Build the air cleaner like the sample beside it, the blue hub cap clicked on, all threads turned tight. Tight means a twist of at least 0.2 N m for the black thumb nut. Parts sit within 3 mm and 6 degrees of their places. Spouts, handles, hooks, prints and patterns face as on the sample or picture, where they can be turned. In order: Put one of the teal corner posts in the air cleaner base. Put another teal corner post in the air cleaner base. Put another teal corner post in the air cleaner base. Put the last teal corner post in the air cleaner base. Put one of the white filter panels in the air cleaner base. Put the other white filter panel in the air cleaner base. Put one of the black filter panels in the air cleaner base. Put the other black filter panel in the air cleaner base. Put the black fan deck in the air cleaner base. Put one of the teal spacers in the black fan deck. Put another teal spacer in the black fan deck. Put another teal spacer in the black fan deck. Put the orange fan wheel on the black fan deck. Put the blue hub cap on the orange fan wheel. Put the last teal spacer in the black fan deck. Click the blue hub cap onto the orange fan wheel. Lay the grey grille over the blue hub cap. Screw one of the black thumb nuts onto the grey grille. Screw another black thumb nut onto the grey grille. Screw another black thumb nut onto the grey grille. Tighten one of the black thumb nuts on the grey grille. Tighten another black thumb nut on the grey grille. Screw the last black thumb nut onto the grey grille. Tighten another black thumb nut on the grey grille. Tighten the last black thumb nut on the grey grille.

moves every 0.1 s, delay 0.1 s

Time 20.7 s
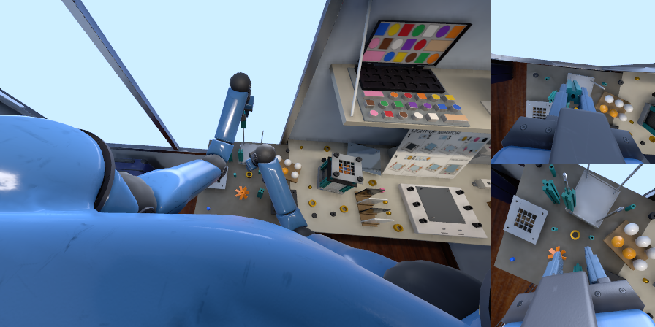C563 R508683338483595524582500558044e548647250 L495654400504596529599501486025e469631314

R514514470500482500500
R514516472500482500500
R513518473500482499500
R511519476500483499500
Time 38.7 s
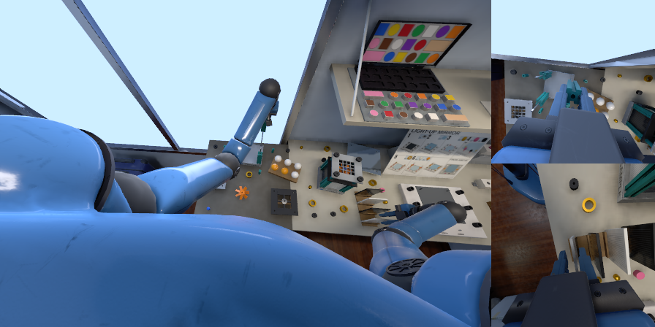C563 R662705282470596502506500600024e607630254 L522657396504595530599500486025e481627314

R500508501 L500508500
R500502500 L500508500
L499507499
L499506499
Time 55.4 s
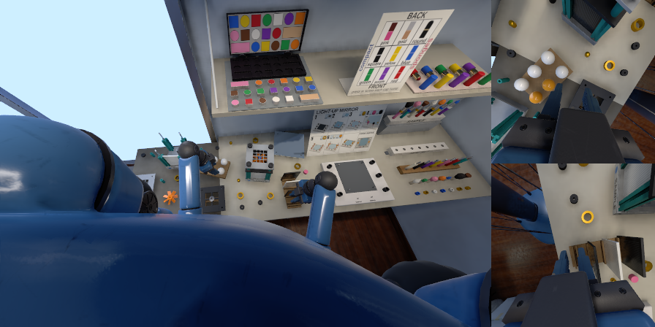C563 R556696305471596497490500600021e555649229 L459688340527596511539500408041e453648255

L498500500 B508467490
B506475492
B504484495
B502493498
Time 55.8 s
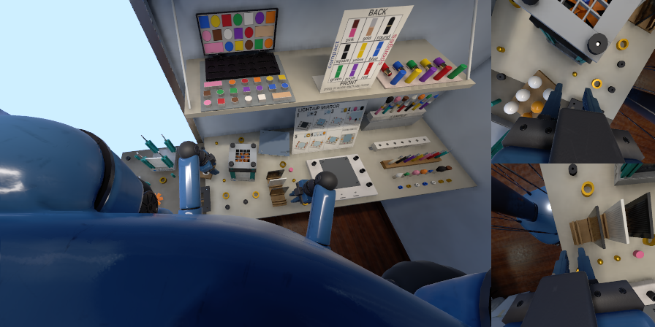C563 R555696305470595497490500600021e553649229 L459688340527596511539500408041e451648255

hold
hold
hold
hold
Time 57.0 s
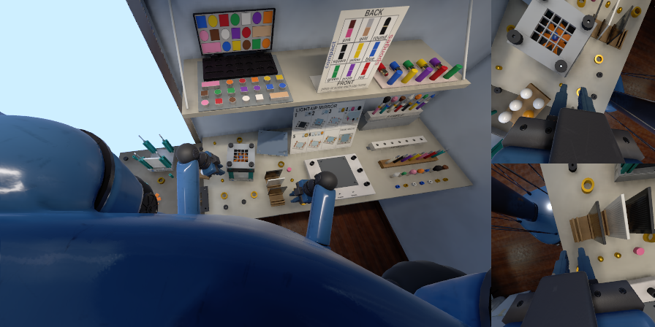C563 R556696305471596497490500600021e554649230 L475673329541590516535500406024e450647244

L553497486501503494500
L553503490501504495500
L553508494501504496500
L553512497501503498500
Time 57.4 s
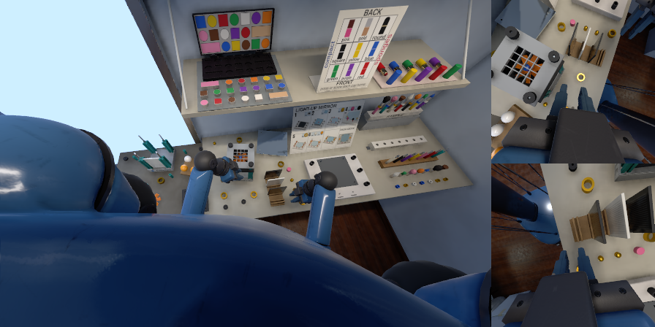C563 R556696305471596497490500600021e553649230 L498672324548586515530500405024e443647244

L553515500500503500500
L551519504499503503500
L549521507498503505500
L548523510498503507500
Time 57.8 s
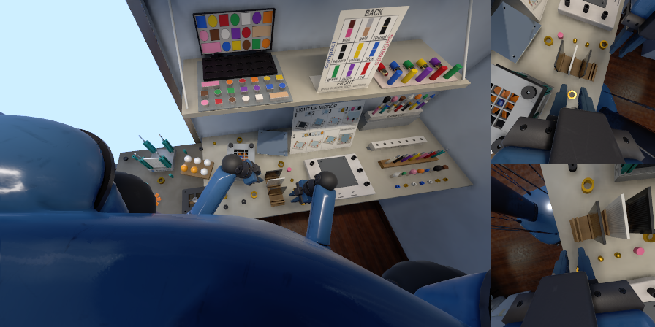C563 R556696305471596497490500600021e554649230 L520679325547588513526500403024e447649258

L545525512498503508500
L539527513498503509500
L531527513498503510500
L521523511499502508500
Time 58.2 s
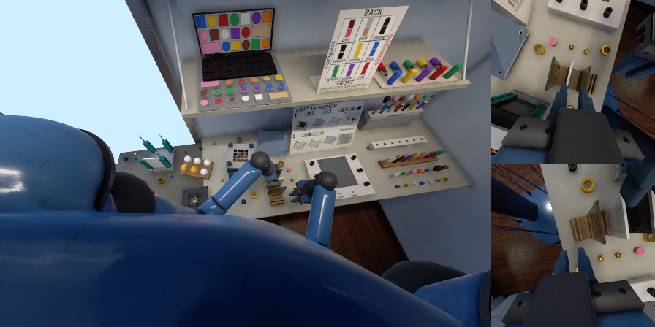C563 R556696305471596497490500600021e553649229 L538691330535593508522500402024e462648273

L511516507499501505500
L503509504
L500503502500500501500
L499501500
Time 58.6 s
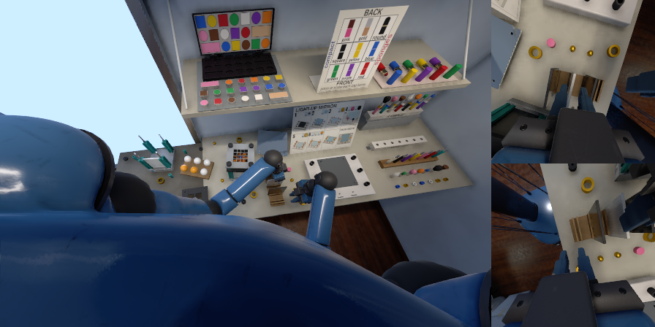C563 R556696305471596497490500600021e553649229 L543697333529596505520499402024e466646276

hold
hold
hold
hold
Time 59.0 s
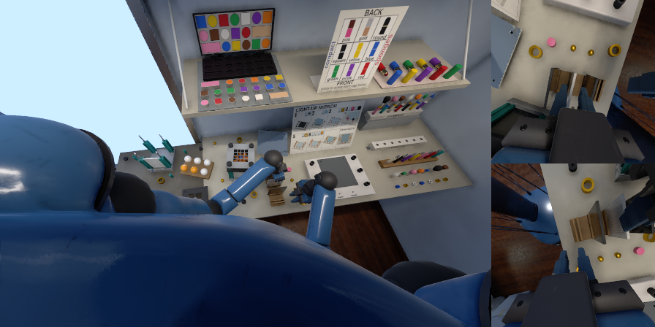C563 R556696305471596497490500600021e554649229 L543697333528596506520500402024e466646277

L501512500500502500500
L501523501501504500500
L501522501
L501516501500502499500
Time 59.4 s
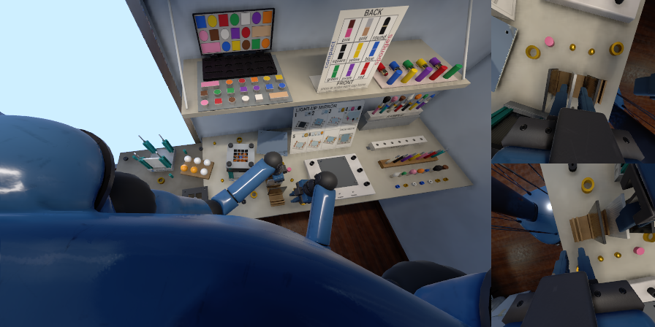C563 R556696305471596497490500600021e554649229 L543703333528596505517500401024e467646277

L501509500
hold
hold
L499499500500500500476
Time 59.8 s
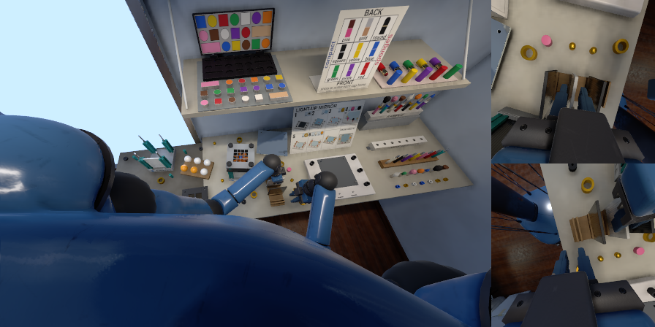C563 R556696305471596497490500600021e554649229 L543707333529595505516500401024e467646277

hold
L500500500
hold
hold
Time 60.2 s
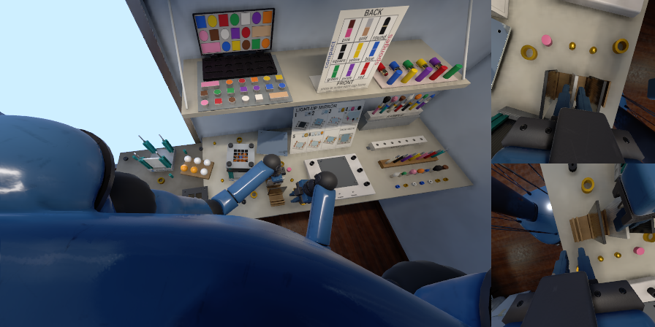C563 R556696305471596497490500600021e554649229 L543707333529595505516500401005e467646277

hold
hold
hold
L500495500
L500489500
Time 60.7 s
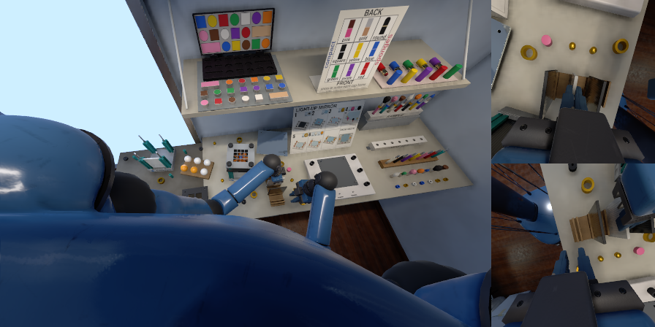C563 R556696305471596497490500600021e554649229 L543706333529595505516500401005e467646277

L500483500
R499499501500500500503 L498480499500499501500
R495498509 L488480495500494502500
R490496519500499500500 L477482491500488502500
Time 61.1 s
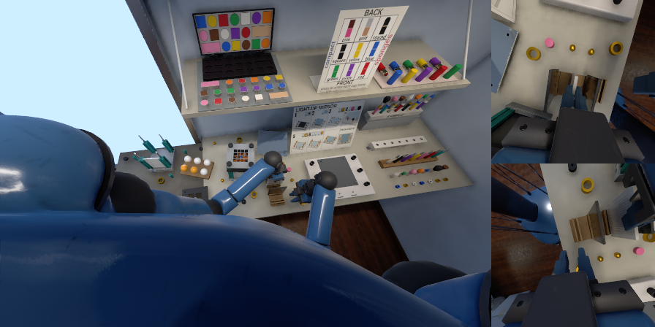C563 R555696306471596497490500600021e554649231 L541698332528596506520500402005e465647276

R484494530 L469483490499484502500
R480492537500499500500 L464483490499482503500
R479492540500499500500 L462483492499481503500
R479494540500499500500 L462483493498481503500
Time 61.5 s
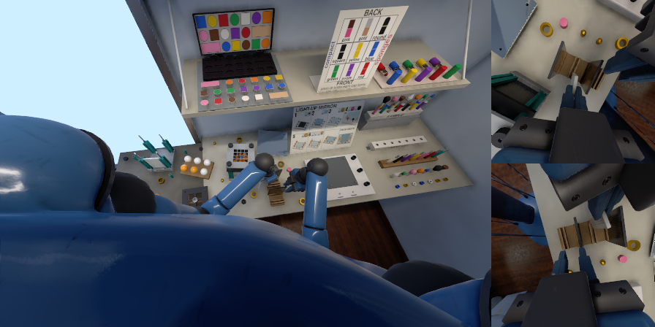C563 R547693321471596496488501599024e556648245 L526690328522597512545501411005e456649267

R479496540500499500500 L461483493498481503500
R480498540501498500500 L461484494499481502500
R481502537 L461484496499481501500
R483507531 L460484497499481501500
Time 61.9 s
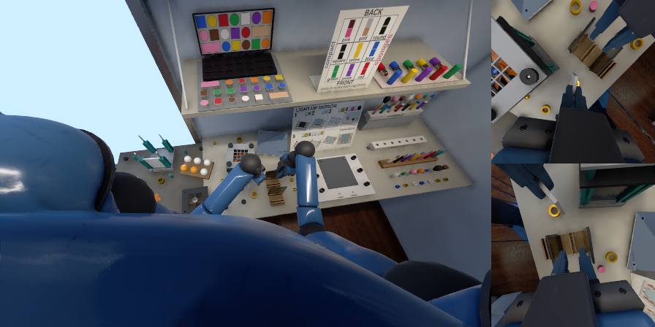C563 R538693339471596496486500599024e555645261 L509683325516598515569500427005e448649260

R489511521500500500500 L459484498499481501500
R495512510500499500500 L459485499500481501500
R499508503 L459485500500481501500
R500503500 L460485501501481500500
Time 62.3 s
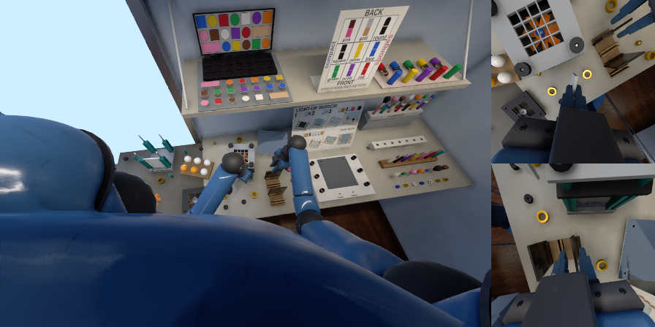C563 R535697344472596495485501599024e554642267 L491676324511598518587500450005e444648251

L459486503502480500500
L458486505502481500500
L458486506502481500500
L458487508503481500500
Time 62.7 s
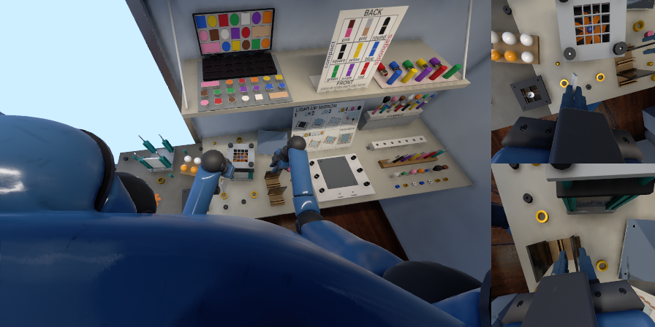C563 R535697345471596495485500599024e554643267 L472669326506597523597500478005e444647245

L458488509503481500500
L461489509503483500500
L477493506502489500500
R500500500 L493497503
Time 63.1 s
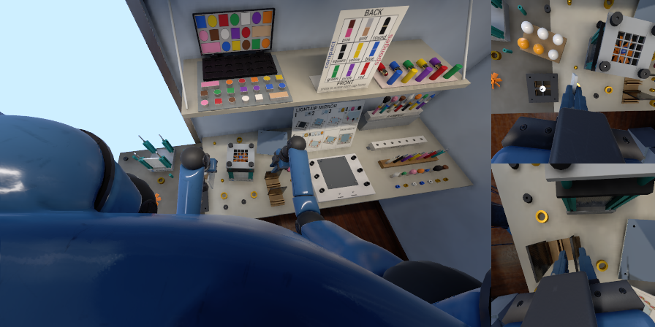C563 R535697344471596495485500599024e554643267 L457665329500596527600499501005e448646243

hold
hold
L500500500
hold
L490497503501496500500
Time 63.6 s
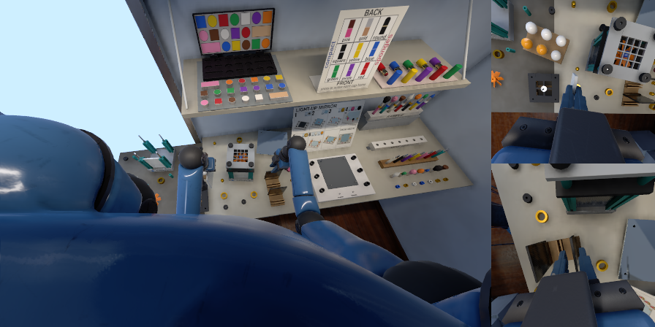C563 R535698344471596495485500599024e554643267 L457665329500596528600500502005e448647243

L473493508503488501500
L461490512504483501500
L457489513504481501500
L457489515503481501500
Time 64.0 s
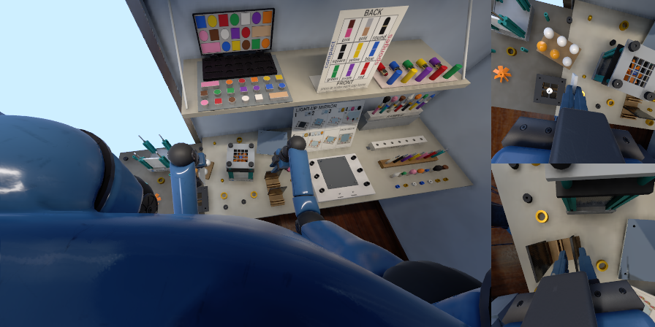C563 R535698345471596495485500599024e554643267 L442661333493595532597499524005e452647247

L457490516503481502500
L457490517503481502500
L458490518503481502500
L458491520503481502500
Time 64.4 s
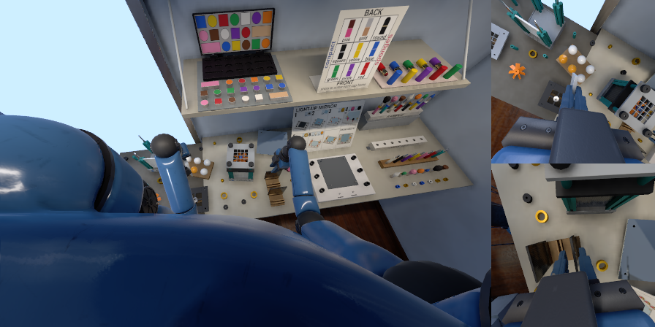C563 R535698344471596495485500599024e554643267 L423657340482593532586499551005e452649259

L458492521502481502500
L459493522501481502500
L460494523501480501500
L460494524501481501500
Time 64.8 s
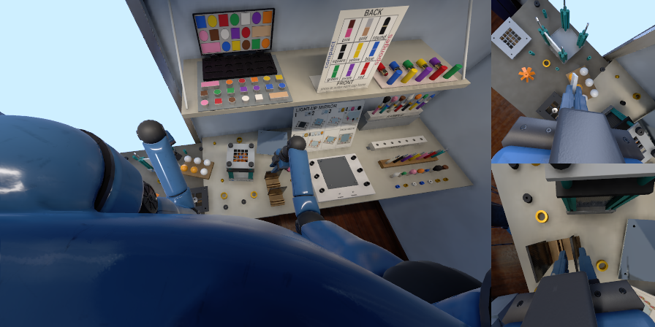C563 R535698344471596495485500599024e554643267 L405654350472592527568500574005e446648275

L460494525500481500500
L462496526500481500500
L464497527500481499500
L465497528499481499500
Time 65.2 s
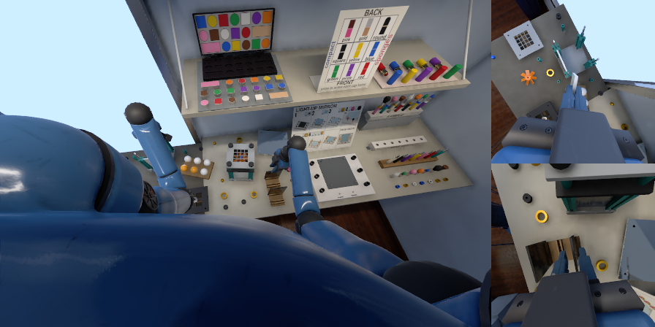C563 R535698344471596495485500599024e554643267 L388652361466592517543500590005e437643292

L465498529499481498500
L467499530500482497500
L469500531500482497500
L471502531500482497500
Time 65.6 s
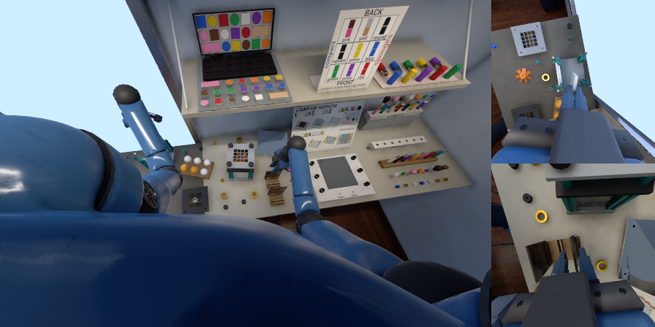C563 R535698344471596495485500599024e554643267 L373652374467594505516500599005e426633308

L474503530500483497500
L479503525500486497500
L486503518501491498500
L492503510501495499500
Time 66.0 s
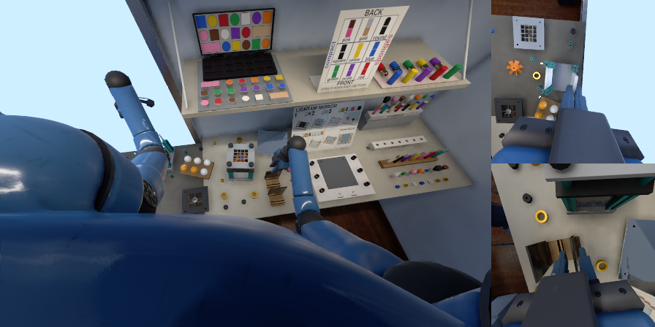C563 R535698344471596495485500599024e554643267 L363654385470595498495500600005e419621319

L497502504
hold
L501499500500500499500
hold
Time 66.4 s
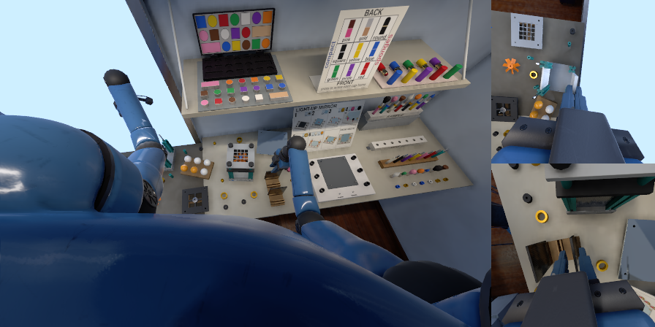C563 R535698345471596495485500599024e554643267 L362654386471596498493500600005e417620321

L500500500
hold
hold
hold
L501500499
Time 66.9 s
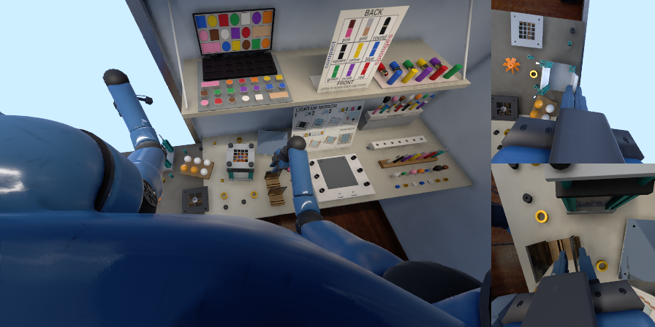C563 R535698344471596495485500599024e554643267 L362654386471596498493500600005e417620321

hold
hold
hold
R500511500 L500504499
R500522500500499501500 L501511498500499500500
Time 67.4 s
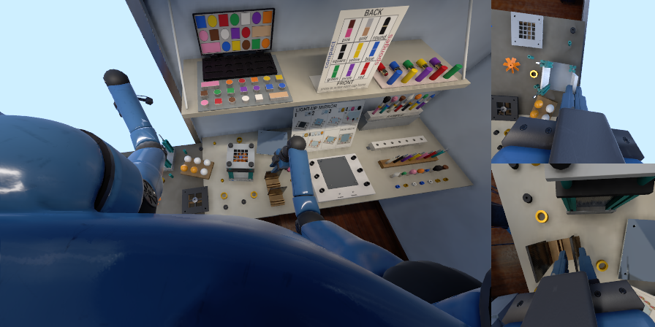C563 R535698345471596495485500599024e554643267 L362654386471596498493500600005e418620320

R500522499 L501525498
R500516499501500500476 L500535500
R500508500501500500500 L500535500
R500502500 L500527499
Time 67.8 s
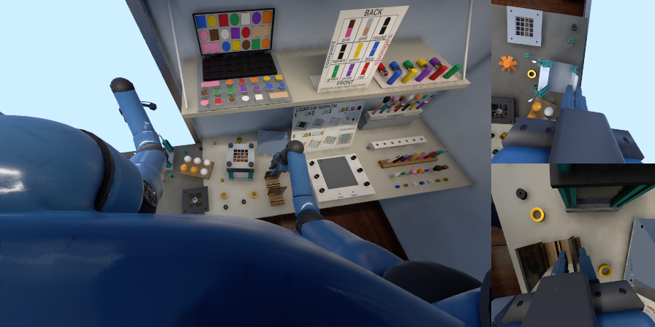C563 R534707344471596496485500599024e554643267 L362666386471596497492500600005e419622318

L500516499
L500508500
L500504500
L500504500
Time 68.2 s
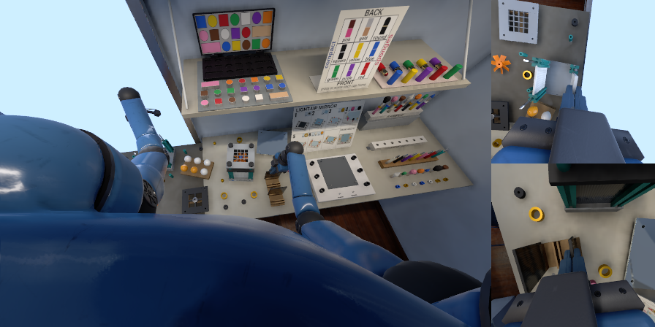C563 R535707344471595496484500599005e554643267 L362673385471596498492500600005e419623318

hold
hold
hold
L500507499
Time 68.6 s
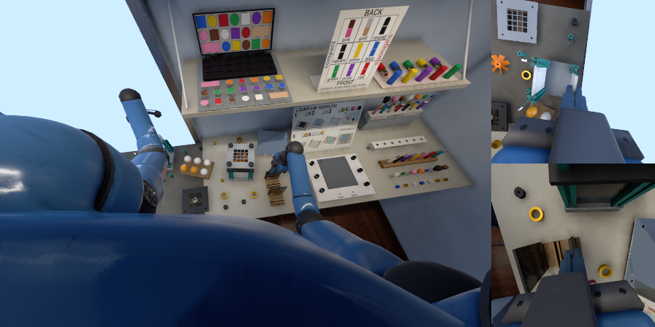C563 R535707344471595496484500599005e554643267 L362674385471596498492500600005e419623318

L500516499
L500525500
L500531500
L500534500
